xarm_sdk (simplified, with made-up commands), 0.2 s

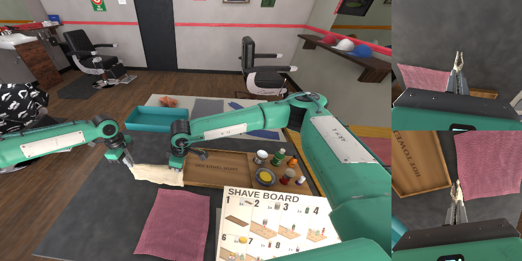R 509 1 165, 6 13 -99, -94 34 -2, 4. L 574 201 156, -7 -15 -99, 94 -34 -1, 4. Base. Head -9 41. Camera 139 -13 693, 74 -13 -66, -17 -99 0
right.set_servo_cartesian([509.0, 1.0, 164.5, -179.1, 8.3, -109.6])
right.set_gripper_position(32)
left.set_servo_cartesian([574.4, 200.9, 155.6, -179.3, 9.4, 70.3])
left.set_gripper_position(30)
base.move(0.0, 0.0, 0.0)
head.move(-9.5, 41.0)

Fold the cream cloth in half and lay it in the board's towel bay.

right.set_servo_cartesian([526.9, -42.7, 168.8, -179.1, 8.3, -109.0])
right.set_gripper_position(12)
left.set_servo_cartesian([591.9, 157.5, 160.3, -180.0, 9.3, 70.6])
left.set_gripper_position(12)
base.move(0.0, 0.1, 0.0)
head.move(-9.4, 41.0)
